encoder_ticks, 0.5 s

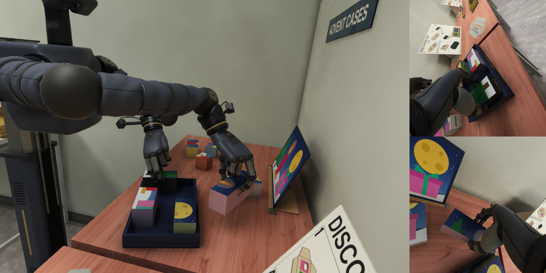R joints 94 37 -99 91 55 -81 91, 644 -217 117, 1 0 -100, 85 -53 0, 46, tips 15 15 124, 24 76 125, 6 76 125, -9 40 59, -21 40 53. L joints 56 11 -73 113 39 -75 4, 416 -122 65, 31 5 -95, -16 99 0, 46, tips 15 -15 124, 23 -76 125, 6 -76 125, -10 -43 56, -22 -42 51. Torso joints 697. Base. Camera 600 -798 418, -7 95 -31, 99 10 7
3113,2470,916,3078,2676,1126,3079,46,15,15,124,24,76,125,6,76,125,-9,40,59,-21,40,53,2684,2173,1214,3333,2494,1193,2089,46,15,-15,124,23,-76,125,6,-76,125,-10,-43,56,-22,-42,51,697,0,0,2048

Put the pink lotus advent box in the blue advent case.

3123,2471,925,3080,2685,1114,3070,31,16,27,122,23,69,124,6,70,124,-10,41,57,-22,42,50,2685,2173,1214,3335,2494,1191,2090,31,14,-25,123,23,-70,124,6,-70,123,-10,-43,56,-21,-41,51,697,0,0,2048
